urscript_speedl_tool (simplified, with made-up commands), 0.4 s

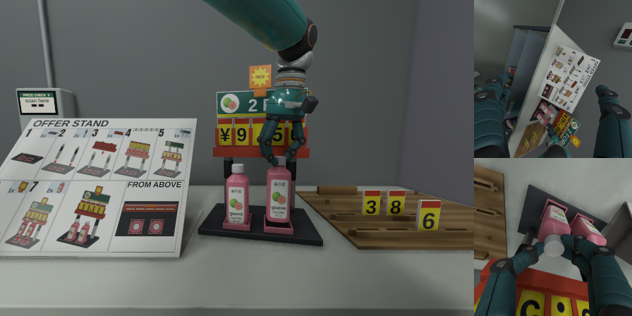R 100 38 368, -5 98 18, -95 1 -31, 20, tips 0 -19 145, 12 19 146, -12 17 146. L -401 -191 -89, -15 75 65, -34 -66 68, 126, tips 0 75 145, 12 -74 147, -12 -74 147. Base. Head -46 6. Camera 225, 0 11 99, 100 0 0

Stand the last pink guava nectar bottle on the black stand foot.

right: speedl(in_tool([0.000, -0.002, 0.004, 0.00, 0.00, 0.00]), a=5)
right: rq_move(244)
right: set_thumb([0.000, 0.000, 0.000])
right: set_index([0.000, -0.003, -0.003])
right: set_middle([0.000, 0.000, 0.000])
left: speedl(in_tool([0.000, 0.000, 0.000, 0.00, 0.00, 0.00]), a=5)
left: rq_move(0)
left: set_thumb([0.000, 0.000, 0.000])
left: set_index([0.000, 0.000, 0.000])
left: set_middle([0.000, 0.000, 0.000])
set_base([0.000, 0.000, 0.000])
set_head([0.00, 0.00])
